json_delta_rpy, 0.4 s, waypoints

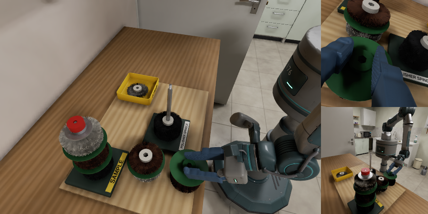R 543 365 951, 87 -13 -47, -13 -99 3, 33. Camera 604 626 1443, 7 -67 -74, -99 -11 1

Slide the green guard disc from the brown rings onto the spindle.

{"arm": {"position": {"x": 20.1, "y": -45.5, "z": 135.9}, "rotation": {"roll": 0.0, "pitch": 0.0, "yaw": -0.2}, "grip": 0.30}}
